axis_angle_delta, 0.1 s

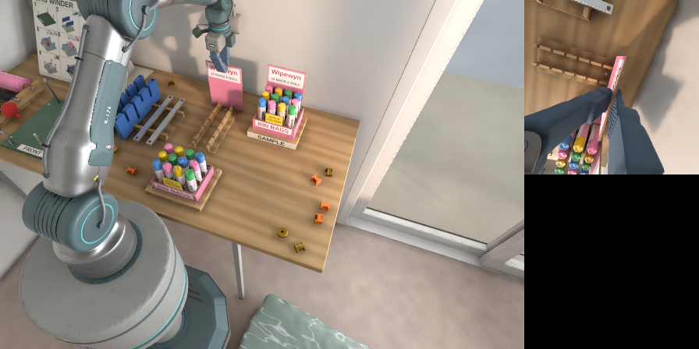R 696 -30 177, 3 0 -100, 100 -1 3, 2. Base. Camera -137 -446 827, 57 18 -80, 33 -94 2

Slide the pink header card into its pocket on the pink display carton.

position: 0.0 0.0 0.6; rotation: -0.12 0.96 0.25 0.1; gripper: 0.0
base: 0.0 0.0 0.0
